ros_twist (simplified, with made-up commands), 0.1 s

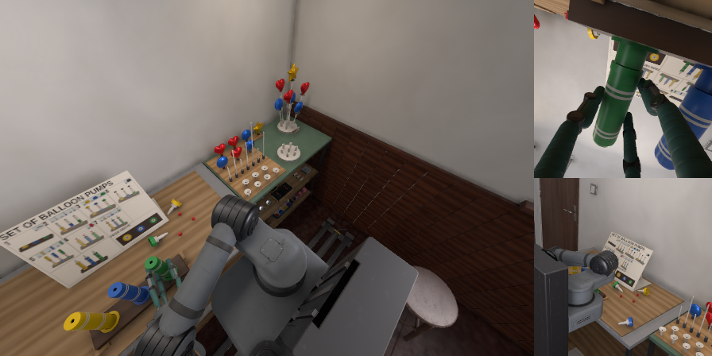R 387 295 120, 99 -13 0, 7 51 -86, 59. Base. Camera -6 115 846, 45 -44 -78, -70 -71 0

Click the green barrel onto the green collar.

twist: {linear: {x: 0.003, y: 0.003, z: 0.023}, angular: {x: -0.06, y: 0.18, z: -0.02}}
gripper: {position: 0.050}
cmd_vel: {linear: {x: 0.000, y: 0.000}, angular: {z: 0.00}}
